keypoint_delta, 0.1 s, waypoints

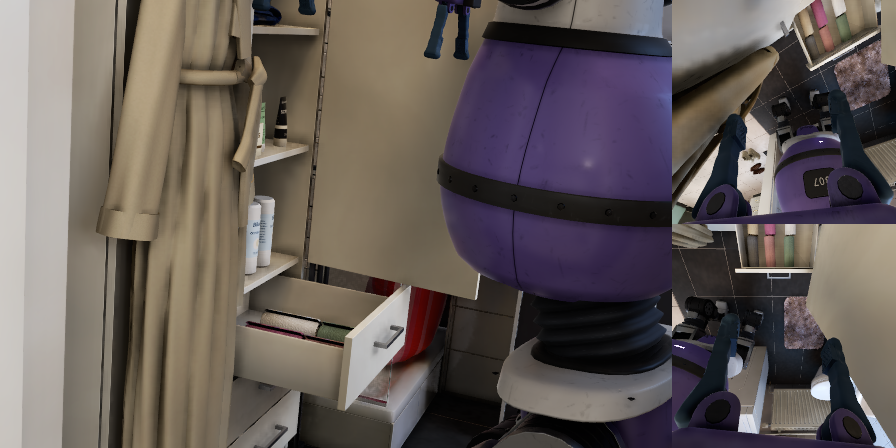R 212 54 1688, -3 100 2, 57 0 82, 100. L -81 -1 1460, 0 100 0, 58 0 81, 100. Camera 1031, 2 23 97, 100 -10 0

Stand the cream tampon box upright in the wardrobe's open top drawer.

R534519500475493508457497520 L524499483
